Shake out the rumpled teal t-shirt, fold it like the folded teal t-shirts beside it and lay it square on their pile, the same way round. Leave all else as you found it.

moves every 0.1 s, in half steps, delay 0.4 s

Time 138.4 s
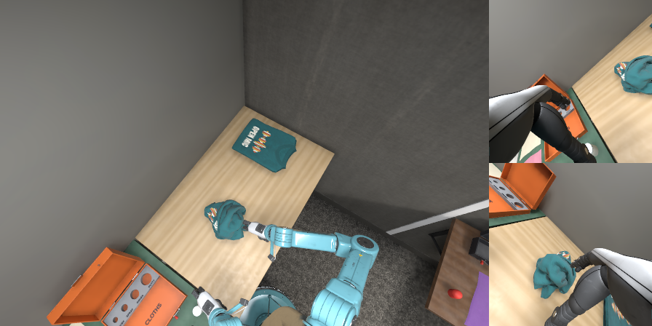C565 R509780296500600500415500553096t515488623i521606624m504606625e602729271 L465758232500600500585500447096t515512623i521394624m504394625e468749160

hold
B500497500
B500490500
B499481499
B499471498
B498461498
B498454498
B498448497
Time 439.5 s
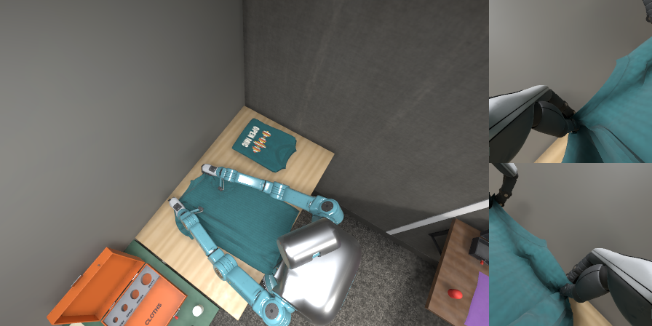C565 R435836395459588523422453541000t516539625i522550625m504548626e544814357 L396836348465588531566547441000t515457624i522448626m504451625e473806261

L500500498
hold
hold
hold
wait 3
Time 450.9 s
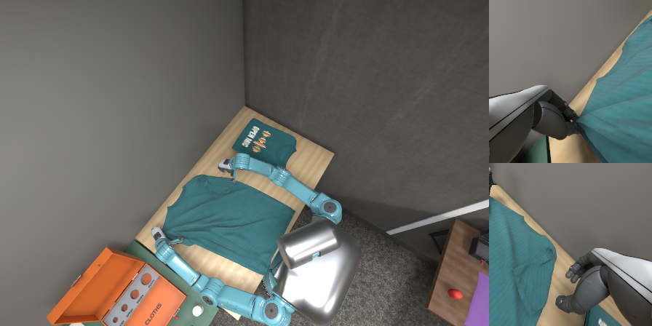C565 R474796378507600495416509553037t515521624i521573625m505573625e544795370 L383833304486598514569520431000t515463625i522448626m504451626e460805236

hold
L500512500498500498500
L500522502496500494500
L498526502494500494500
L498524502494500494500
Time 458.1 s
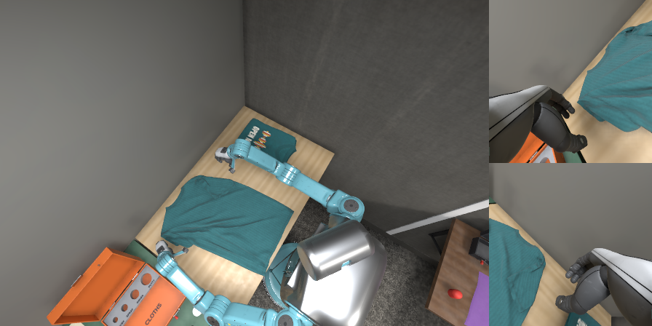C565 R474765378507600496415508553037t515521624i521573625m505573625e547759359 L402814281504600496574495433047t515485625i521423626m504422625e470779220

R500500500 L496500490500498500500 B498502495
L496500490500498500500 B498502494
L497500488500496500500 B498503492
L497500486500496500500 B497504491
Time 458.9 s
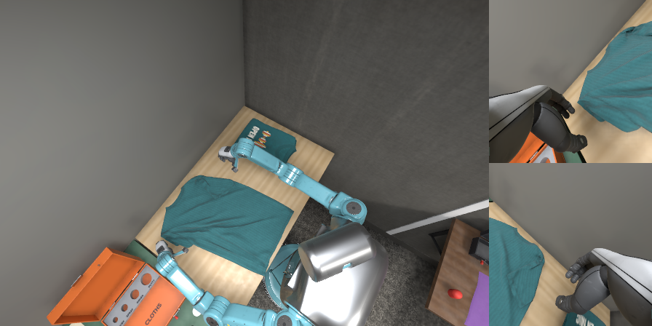C565 R478765379507600495417508556037t515521624i521573625m505573625e551759357 L402814281504600497574495433047t515485625i521423626m504422625e469779218

L493500478500494500500 B496505487
L493500476500494500500 B496506485
L493500476500494500500 B496506484
L493500474500494500500 B495506484
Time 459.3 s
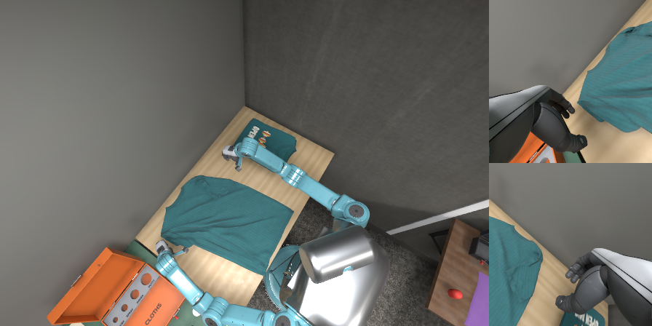C565 R483765380507600495419508558037t515521624i521573625m505573625e554759357 L402814281504600497574495433047t515485625i521423626m504422625e468780218

L491498472500494500500 B495507483
L491500472500492500500 B495507482
L491502472500492500500 B495507482
L491500470500492500500 B495508481
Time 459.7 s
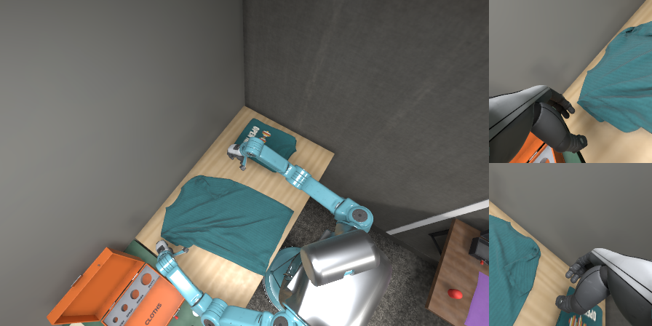C565 R489765381507600495422508562037t515521624i521573625m505573625e560759354 L402814281504600497574495433047t515485625i521423626m504422625e467781216

L491498468500492500500 B494508480
L492500466500492500500 B494508479
L492500466500492500500 B494508479
L492500466500490500500 B494509479
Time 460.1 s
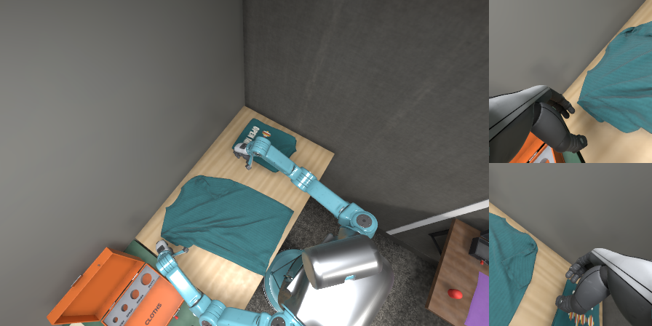C565 R496765383506600494426508566037t515521624i521573625m505573625e565759352 L402814282504600497574495433047t515485625i521423626m504422625e465781215

L490500463500490500500 B494509478
L490500463500490500500 B494509477
L490500463500490500500 B493509477
L490500463500490500500 B493509477
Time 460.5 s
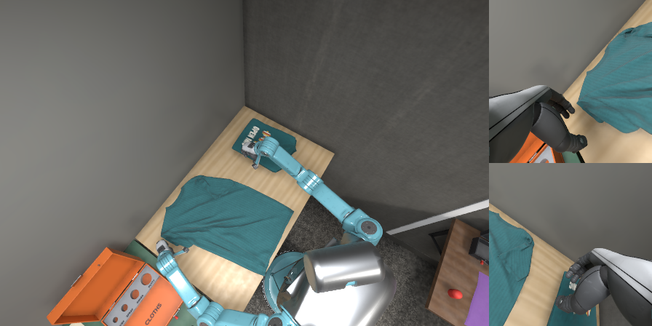C565 R505765384506600494430508571037t515521624i521573625m505573625e571759349 L402814282504600497574495433047t515485625i521423626m504422625e463782213

L490500461500490500500 B493509477
L490500461500492500500 B494510476
L490500461500490500500 B494510476
L488502461498490500500 B493510476
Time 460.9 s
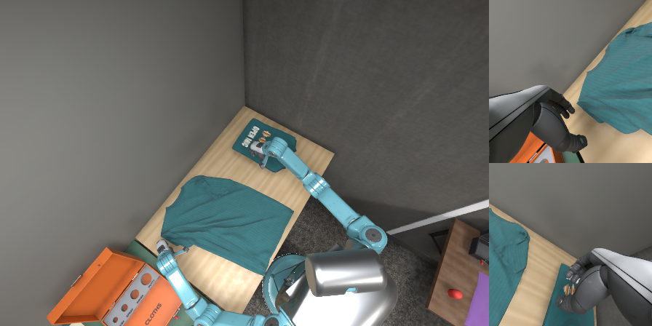C565 R515765384505600494435508576037t515521624i521573625m505573625e578759344 L403814282504600497574495433047t515485625i521423626m504422625e461783211

L488500461498490500500 B493509476
L490498459500490500500 B493509476
L490500461500490500500 B493510476
L490500461500490498500 B493510476
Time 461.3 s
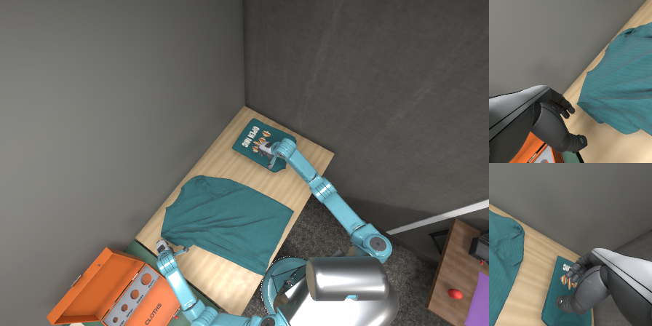C565 R525765384505600493441508580037t515521624i521573625m505573625e585759339 L402814282504600497574495433047t515485625i521423626m504422625e457783209

L490500461500490498500 B493510476
L490500461500490500500 B493509476
L490500461500490500500 B494509476
L490500461500490500500 B494509476
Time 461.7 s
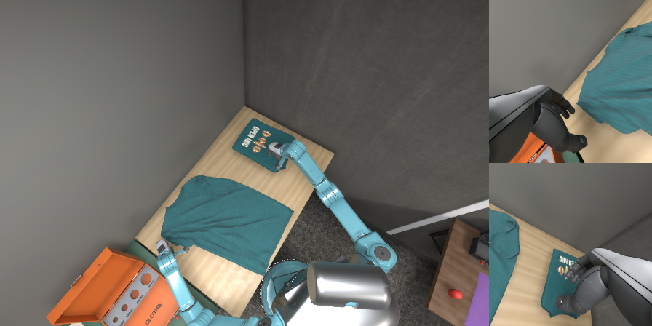C565 R535765382504600493447508585037t515521624i521573625m505573625e592759334 L403814282504600496574495433047t515485625i521423626m504422625e454783207

L490502463500490500500 B493510477
L488500463500490500500 B493509477
L490498463500492500500 B494509478
L492500466500492500500 B494509478
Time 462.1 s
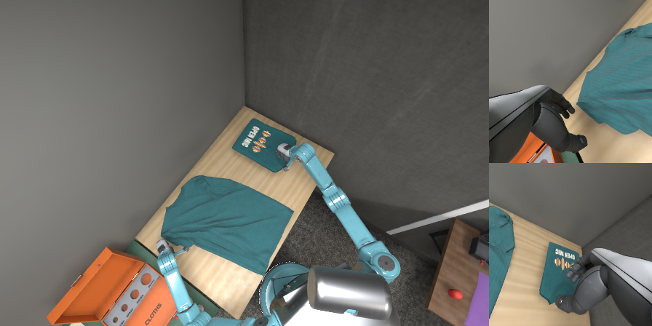C565 R545765380504600493454508588037t515521624i521573625m505573625e598759328 L403814283504600497574495433047t515485625i521423626m504422625e451783205

L489502467500492500500 B494509479
L490500465500490500500 B494508479
L491498468500490500500e497490472 B494508480
L493500470498492500500 B494508480
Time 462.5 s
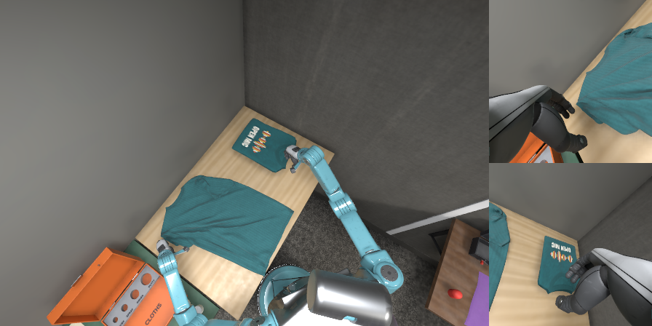C565 R554765378503600492460508591037t515521624i521573625m505573625e603759321 L403814283504600497574495433047t515485625i521423626m504422625e447782203

L491500470498494500500 B495507481
L491502470500492500500 B495507482
L491500472500492500500 B495507482
L491500474500494500500 B495507483
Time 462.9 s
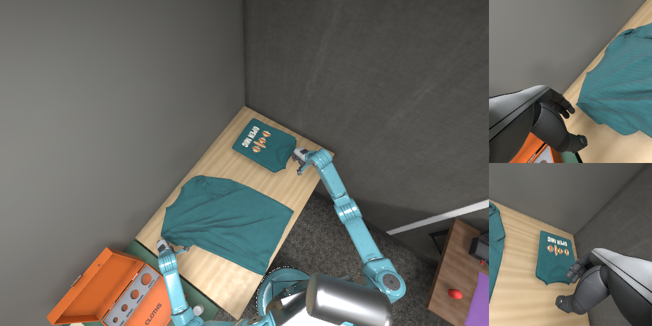C565 R563765375503600492466508594037t515521624i521573625m505573625e608759315 L403814283504600497574495433047t515485625i521423626m504422625e444781201

L493500476500494500500 B496506484
L493500476500494500500 B496506485
L493500478500494500500 B496506486
L493500478500494500500 B496505487
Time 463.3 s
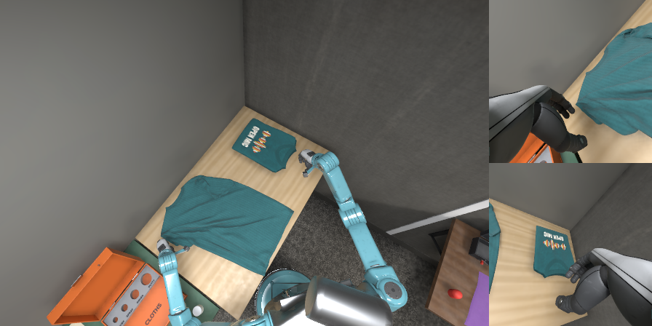C565 R570765372502600492472508596037t515521624i521573625m505573625e612759310 L403814283504600497574495433047t515485625i521423626m504422625e441780200

L495500480500494500500 B496505488
L497500482 B497505488
L495502484498496500500 B497504489
L495502486498496500500 B497503491
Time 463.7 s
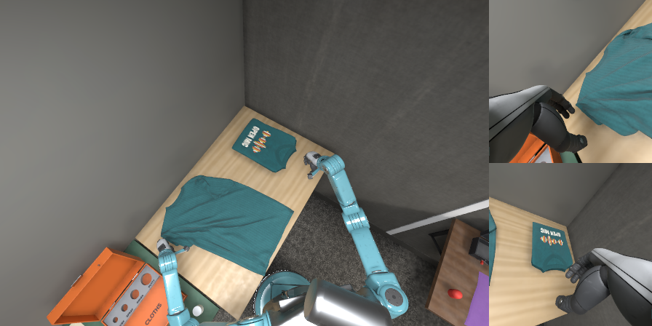C565 R576765369502600492477508597037t515521624i521573625m505573625e615759304 L403814283504600497574495432047t515485625i521423626m504422625e439780200

L497498486500496500500 B497503492
L497500488500496500500 B498503493
L496500490 B499503494
L498500492500498500500 B499502494
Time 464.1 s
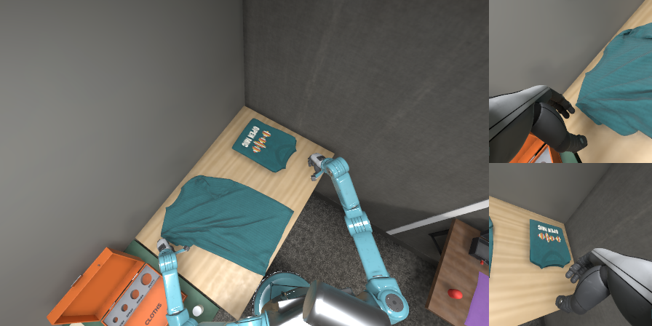C565 R579765367502600492480508598037t515521624i521573625m505573625e617759301 L403814284504600496573495432047t515485625i521423626m504422625e438781200

L498500494 B499502495
hold
L498500498 B499501499
hold
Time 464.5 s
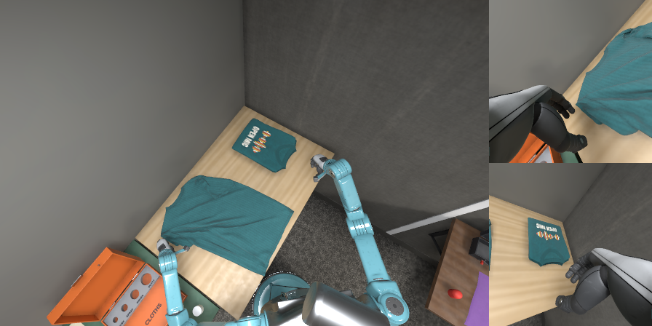C565 R582765366502600492482508598037t515521624i521573625m505573625e618759299 L403814283504600496574495432047t515485625i521423626m504422625e438781200

L500500498
hold
hold
hold
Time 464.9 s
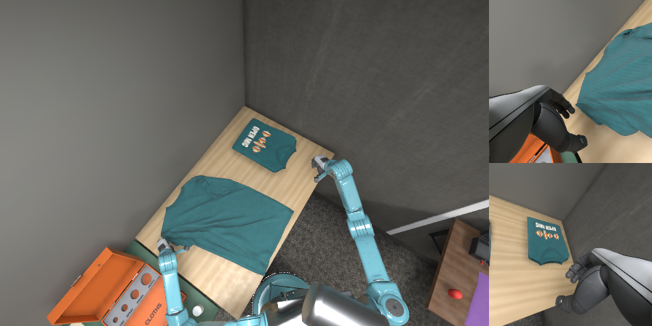C565 R583765365502600492483508598037t515521624i521573625m505573625e618759298 L403814283504600497573495432047t515485625i521423626m504422625e437781200

R483510473500486500500t500501500m500499500e516516497 L498502500500498500500t500498500i500503500m500502500
R466522448500472500500t500503500i500499500e530528493 L498504502500496500500t500494500i500506500m500505500
R459528438500468500500t501511498i500494499m500497499e537532490 L498506502502494502500m500505500
R459526436500468502500t500502500i501500500m499500500e535526490 L496506502502494502500t500499500i500502500m500501500
R457528436500466502500t501508499i500496500m500497500e523530489 L498506502500494502500t500492498i500506498m500503499
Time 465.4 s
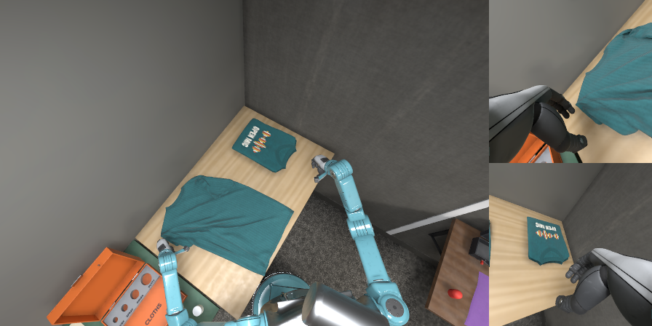C565 R582765365502600492482508598037t515521624i521573625m505573625e619760298 L403814283504600497573495432047t515485625i521423626m504423625e437781200

R457528436500466502500t500495501i500502501m500501501 L498506502500494502500t500498500i500501500m500501500
R457528436500466502500 L498506502502494500500t500494499i500504499m500502500
R459526436500468502500 L496506502502494500500t500502501i500498501
R459528436498468500500 L496506502502494502500
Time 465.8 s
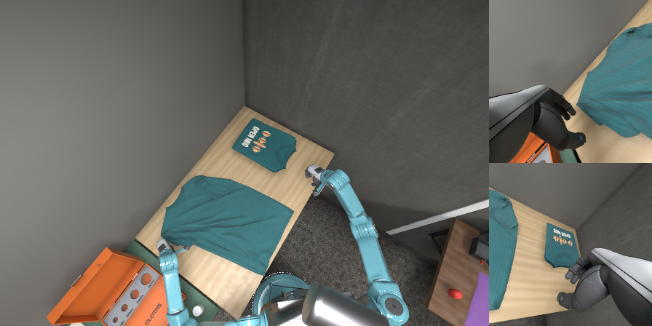C565 R575770353503600493462507592028t515527623i521569624m504571624e625765296 L402815284503600497576496435037t515480625i521428626m504427625e438782200

R459528438498466500500 L498506502500494502500
R459528438500466500500 L498506502500496500500t500501500
R459526438500468502500e502518490 L496504502500494502500
R459526438500468502500e508508494 L496506502502494502500
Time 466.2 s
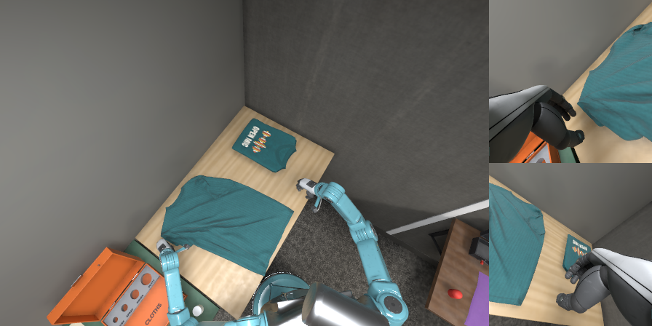C565 R565777338504600495438506579033t515523624i521571625m504571625e625774293 L402817284502600498579497439032t515476624i521430625m504429625e438783201

R459526438500468502500 L498506502502494502500
R459526438500468500500 L498506502
R459526438500466500500e492510494 L498504502500496500500
R459526438500466502500e500502498 L498506502500494500500
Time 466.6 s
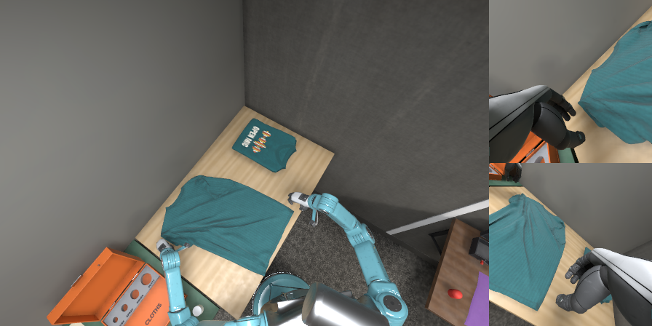C565 R557782326505600496423506563034t515523624i521571625m504571625e625778291 L401818284501600499581498442034t515478625i521429626m504429625e439784201

R463526442500470502500e494506498 L498506502502494502500
R478516463498482500500
R491504486498494500500
hold
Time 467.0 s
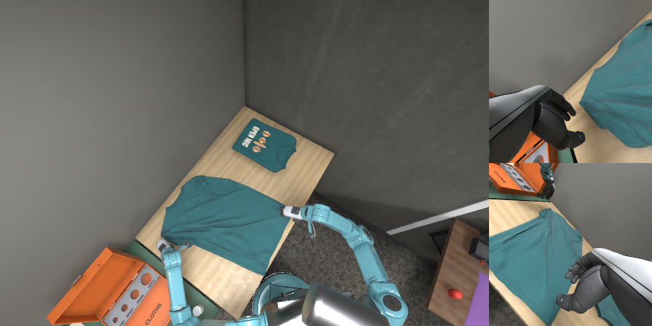C565 R549787313505600498410506543034t515523624i521571625m504571625e624780289 L400819285501600499583499445034t515478625i521429626m504429625e439784202

hold
R489518481500486502500 L498504502500498500500
R476534461500474502500e500510494 L498508502500496500500
R470540453500470502500e502504498 L498512504500494500500
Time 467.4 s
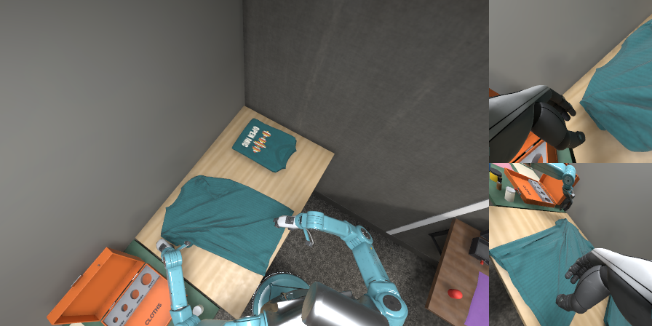C565 R543791304505600498405506529034t515523624i521571625m504571625e623781289 L400820285500600500585500447034t515478625i521429626m504429625e439785202

R470540453500468502500e496506496 L498510504500494500500
R470540451500468502500 L498510504500494500500
R470540451500470502500 L498510504500494500500
R470540453498470502500 L498510504500494500500
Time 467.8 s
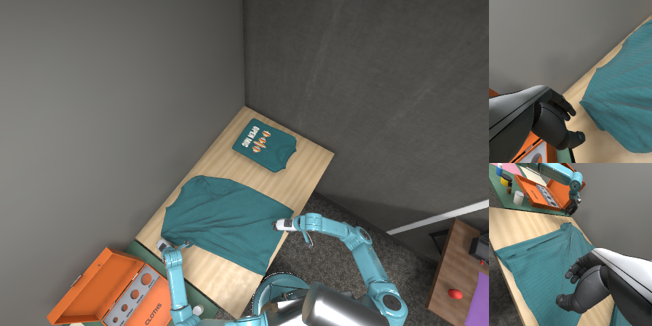C565 R541794300505600499402505520034t515523624i521571625m504571625e623782288 L400820285500600500585500448034t515478625i521429626m504429625e440786203

R470540453498468502500 L498510504500496500500
R470540451500468502500 L498512504500496500500
R470540451500470502500 L498512504500494500500
R470540453500470502500 L498510504500494500500
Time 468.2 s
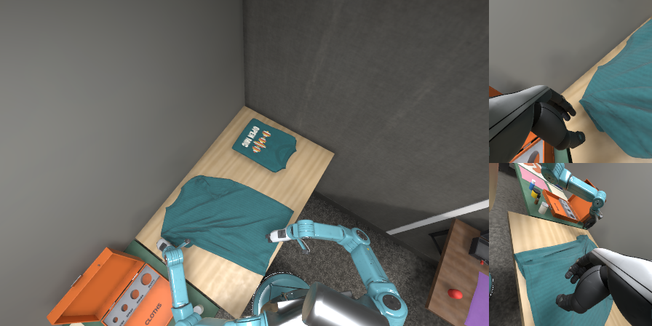C565 R535803290504600500400504497034t515523624i521571625m504571625e621785286 L399823286500600500588500452034t515478625i521429626m504429625e440787204

R470540453500468502500 L498510504500496500500
R470538451500468502500 L498510504500496500500
R470538451500470502500 L498510504500494500500
R472540453498470502500 L498510504500494500500
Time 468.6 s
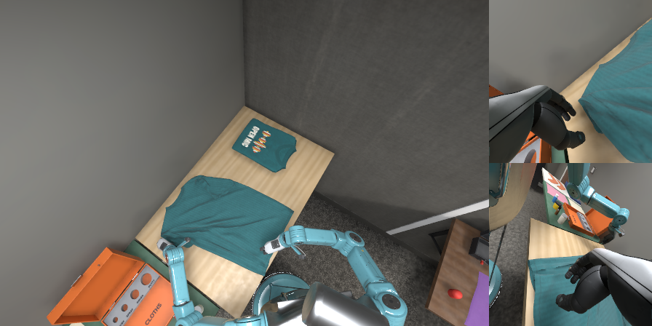C565 R528812279503600500403503474034t515523624i521571625m504571625e616789284 L399825287500600500589500455034t515478625i521429626m504429625e441788206

R472540453498468502500 L498510504500496500500
R470540453500468502500e464494494 L498510504500496500500
R472536455500472502500e468482507 L498510502500494500500
R483522473500484502500e480484507 L500506502
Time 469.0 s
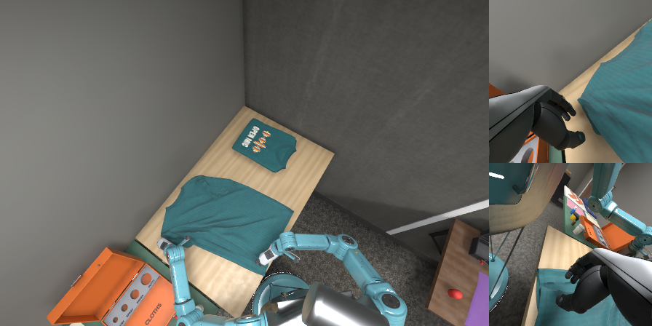C565 R522820269501600501412501453034t515523624i521571625m504571625e609791280 L398827288500600500591500459034t515478625i521429626m504429625e442789208

R494508490500494500500
hold
hold
R502504504500514500500e514498509 L498504502
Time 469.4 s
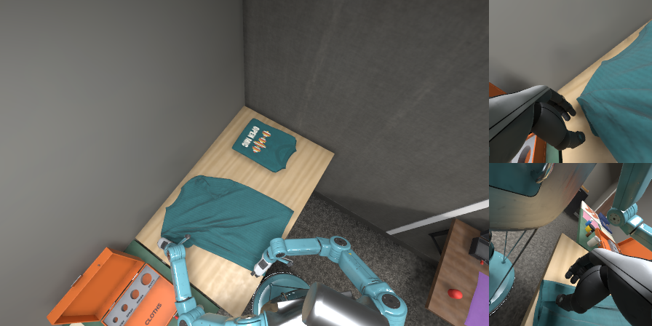C565 R515829259500600500425500434034t515523624i521571625m504571625e602790279 L398829289500600500593500462034t515478625i521429626m504429625e443790209

R506506504500528500500e525494513 L496508504
R508506504500534502500 L496508504500498500500
R506506504500534502500 L496508504
R506510504500534500500 L498510504
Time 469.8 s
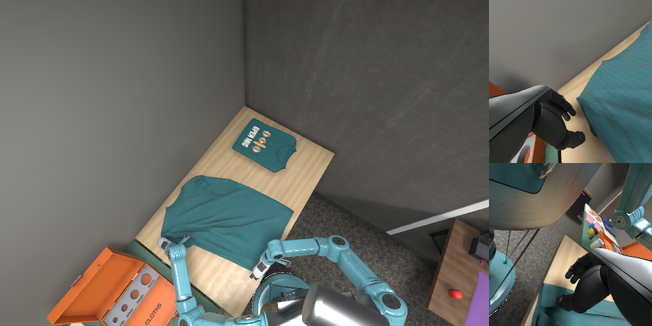C565 R515830258500600500427500432034t515523624i521571625m504571625e601790279 L398830289500600500593500463034t515478625i521429626m504429625e443790210

R506508504500532500500 L498508506
R508508504500532500500 L498508506500498500500
R506508504500534500500 L498510504
R506508504500534500500 L496510504
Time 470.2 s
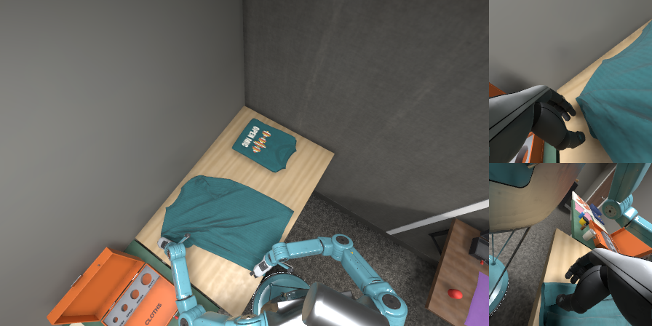C565 R516831259500600500413500450034t515523624i521571625m504571625e606790280 L397831290500600500593500464034t515478625i521429626m504429625e443790211

R506508504500534500500 L496508504
R506506504500534500500 L496508504500498500500
R506506504500532500500 L496508506
R508508504500530500500 L496508506
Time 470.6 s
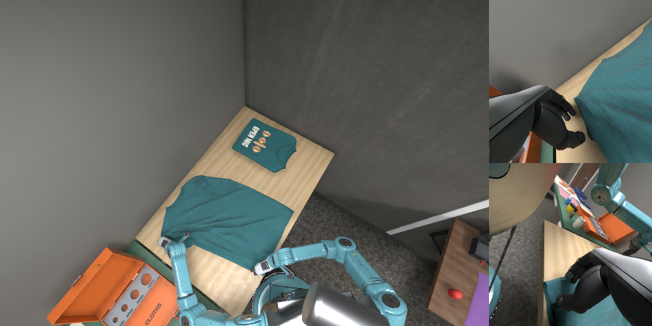C565 R517833260500600500403500476034t515523624i521571625m504571625e611795277 L397834291500600500593500464034t515478625i521429626m504429625e444791213

R506506502500524500500 L498508504
L500504502500498500500
R500502500
hold
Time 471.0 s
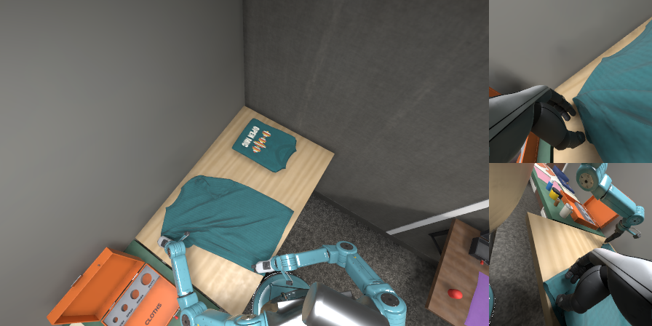C565 R519834261500600500400500500034t515523624i521571625m504571625e613800272 L396835292500600500594500465034t515478625i521429626m504429625e444791214

hold
R500504500 L500506500
R500508500 L500512500
R500512500 L500514500
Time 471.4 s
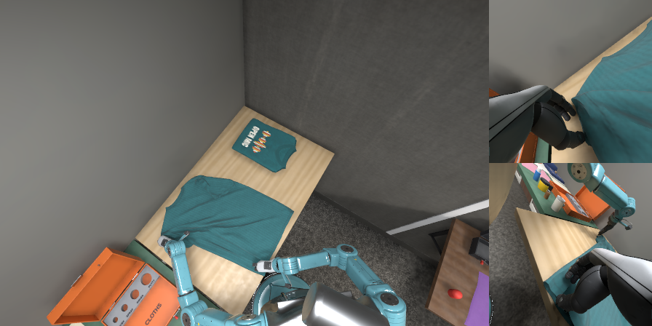C565 R519835261500600500400500508034t515523624i521571625m504571625e614801271 L396836292500600500594500466034t515478625i521429626m504429625e444791215

R502512500 L500512500
R502512500e502500502 L500512500
R500510500e502500502 L500512500
R500506500 L500508500
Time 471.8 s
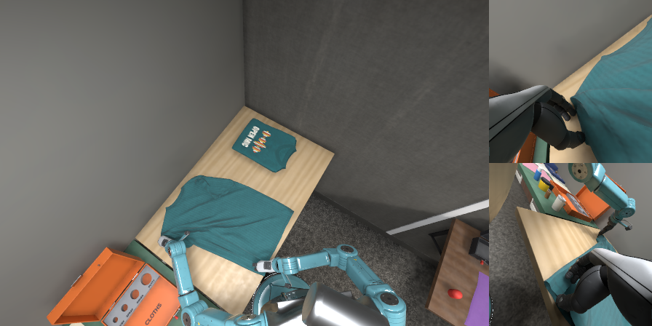C565 R519836261500600500400500508034t515523624i521571625m504571625e614801271 L396838292500600500594500466034t515478625i521429626m504429625e445792215

L500504500
Li500499500
hold
Rt500503500i500497500m500497500
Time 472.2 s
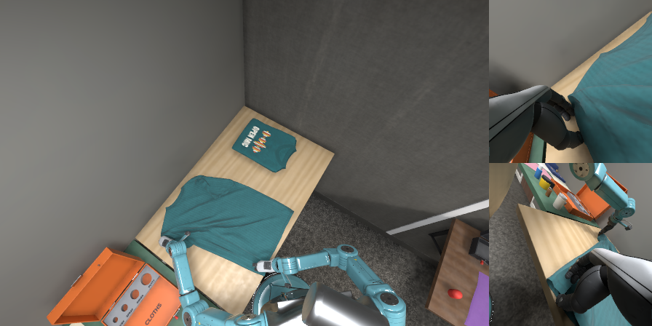C565 R519839261500600500400500508034t515523624i521571625m504571625e614801271 L396840292500600500594500466034t515478625i521429626m504429625e445792215

Rt500505500i500495500m500495500 L496502494
Ri500495500m500495500 L490502490i501498499
Rt500504500i500495500m500495500 L489502487
Rt500504500i500495500m500495500 L489502487t499500500
Ri500495500m500495500 L489502485
Rt500504500i500495500m500495500 L489502485i499501500
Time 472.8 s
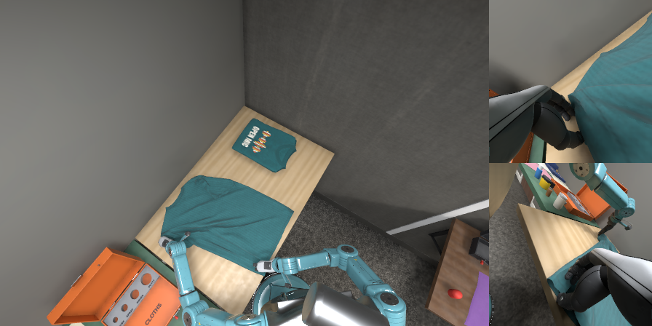C565 R520839261500600500400500508027t515526624i521568625m504568625e615801271 L395840292500600500594500466034t516478625i521429626m504429625e445792215

Rt499504500i500495500m500495500 L489502487i499501500
Rt499504500i500494500m500494500 L489502487i500501500
Rt500504500i500494500m500494500 L489502487t499500499i500500501
Rt500504500i500494500m500494500 L489502487i500500501
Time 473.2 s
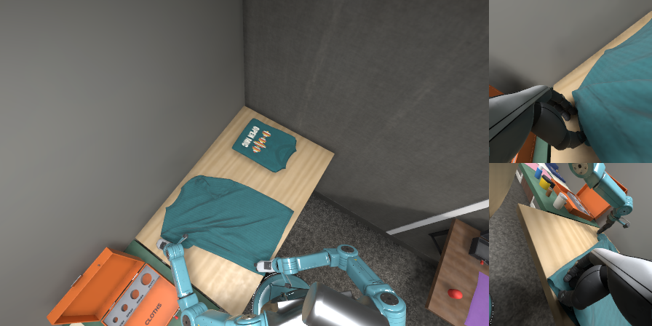C565 R520839261500600500400500508017t516530624i521562626m504562626e615801271 L393840289500600500594500466035t516478625i522427625m504429625e445792213

Rt500504500i500494500m500494500 L489502487
Rt500505500i500494499m500494499 L489500487
Rt500505500i500494498m500494499 L494494492
Rt500505500 L500488500t499499501
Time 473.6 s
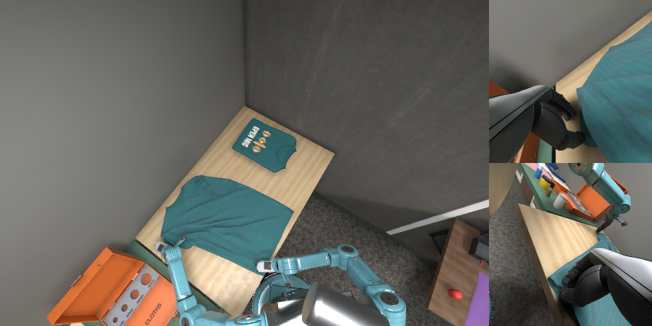C565 R520839261500600500400500508004t515535624i521554626m504554626e615801271 L390840286501600500594499466035t515478624i521428625m504429625e444791211

Rt500506500m500498500 L502484502t500500501
Rt500507499 L500484502
Rt500508499 L500484502
Rt501510496i499495498m500497498 L500484504
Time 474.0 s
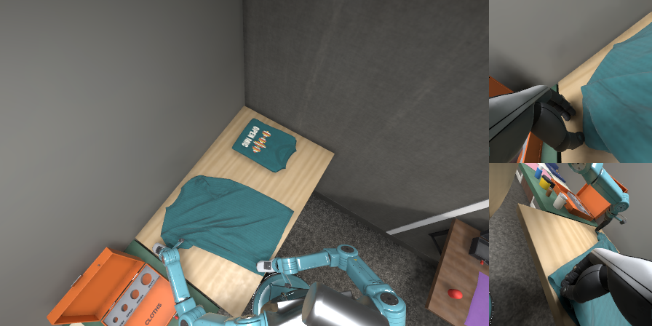C565 R519839261500600500400500508000t515539625i521549625m504548625e615801271 L389840284500600500594499466034t515478624i521428626m504429625e443790209

Rt503526488i498485493m501491495
Rt505538478i497475487m501486492
Rt506540475i497472484m501485491 L500500500
hold
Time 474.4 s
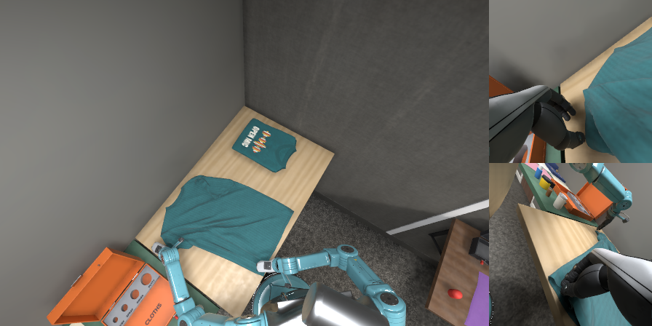C565 R519839261500600500400500508000t515541626i522551625m504548626e615801271 L389836284500600500594500466034t515478625i521428626m504429625e443790209

hold
Rt507536477
hold
L506502500500504500500
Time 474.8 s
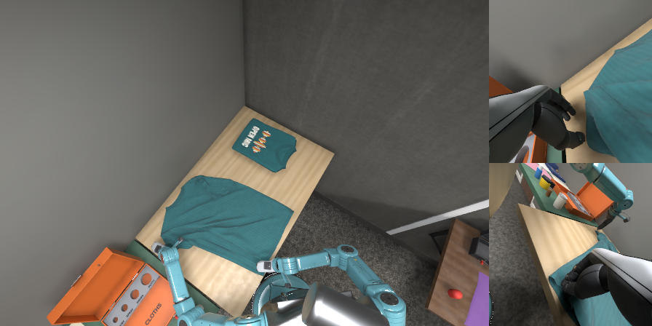C565 R519839261500600500400500508000t514546623i521550625m504546625e615801271 L389835285500600500594500466034t515478625i521428626m504429625e442789209

L514502501500510500500
L518504503500514500500
L518504503500516500500
L518506503500516500500
L518506503500516500500e497494484
L514508503500512500500
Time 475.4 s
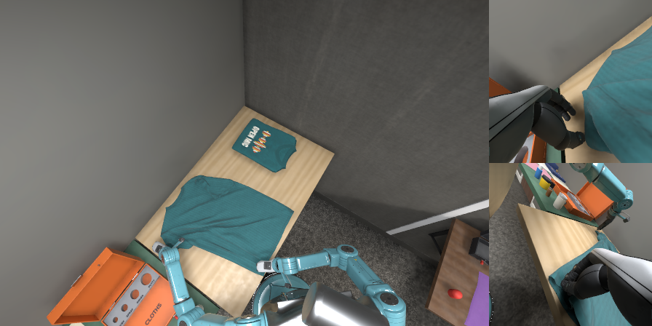C565 R519839261500600500400500508000t514547623i522550625m504546625e615801271 L390836285500600500593500463034t515478625i521428626m504429625e442789208

L506512500
L502516500
L500516500
L500512500
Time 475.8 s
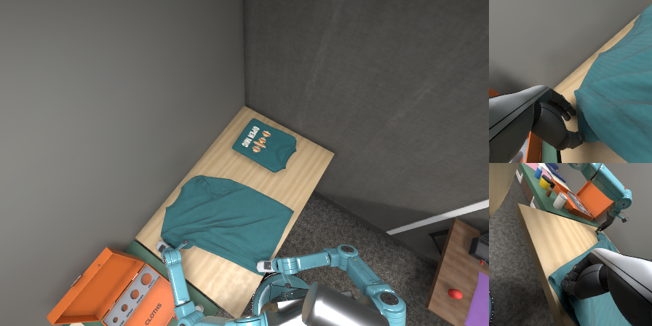C565 R519839261500600500400500508000t514547623i522550625m504546625e615801271 L394837286500600500588500452034t515478625i521428626m504429625e442789205

hold
L500502500
hold
Lt500499500i500501500
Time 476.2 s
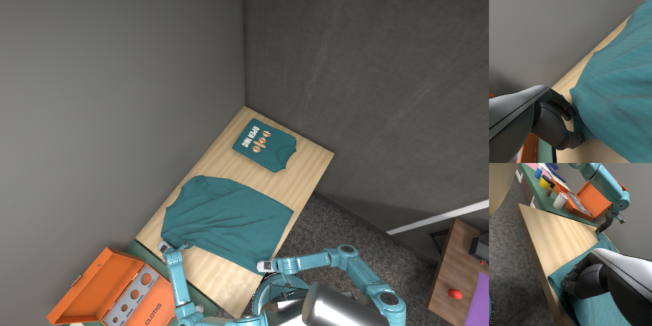C565 R519839261500600500400500508000t514547623i522550625m504546625e615801271 L395840286500600500587500450034t515478625i521428626m504429625e443790205

Lt500494500i500505500m500505500
hold
Lt500494500i500506500m500505500
Lt500495500i500506500m500505500
Lt500495500i500506500m500505500
Lt500495500i500506500m500505500
